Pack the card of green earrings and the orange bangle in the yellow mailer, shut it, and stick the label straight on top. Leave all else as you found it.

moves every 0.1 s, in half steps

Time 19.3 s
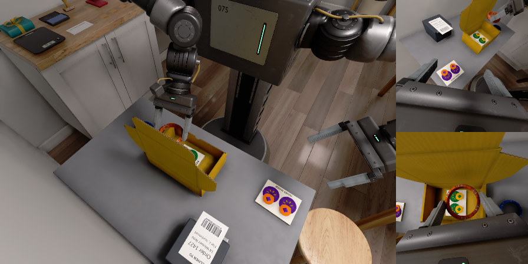C554 R475627332478582447408500539078e441533385 L567610304422562496496501600110e675570340

R537574442500536500500
R526556454500528500500e574546450
R516534471500518500500
R505514487
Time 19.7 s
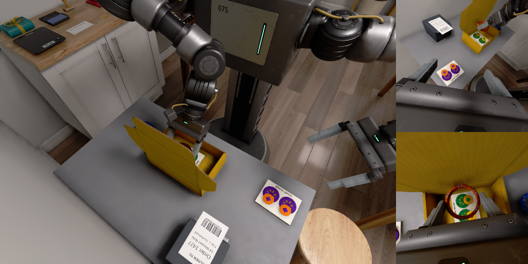C554 R480637323469582452416499553078e457543373 L567610303422562496496501600110e675570340

hold
hold
hold
hold
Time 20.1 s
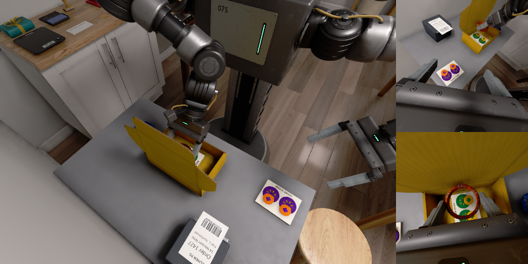C554 R480637323469582452416499554078e457543373 L567610304422562496496501600110e675570340

R500500498
R496500497 B498500500
R495500495 B496500500
R493498492 B495500500
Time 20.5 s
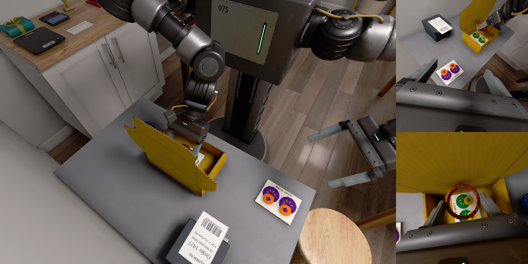C554 R480637323469582452416500554078e457543373 L567610304422562496496501600110e675570341

R494498491 B494500500
R493500486 B492500500
R491500484 B490500500
R489500483 B489500499
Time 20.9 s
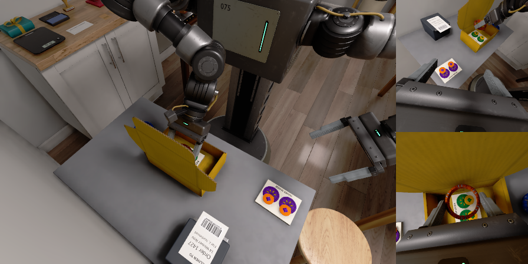C554 R480637323469582452416499554078e458544376 L569610307422562496496501600110e677570344

R485500483498502500500 B488500499
R484500480 B488500499
R484500478500500500500 B487500500
R485500474 B485500500
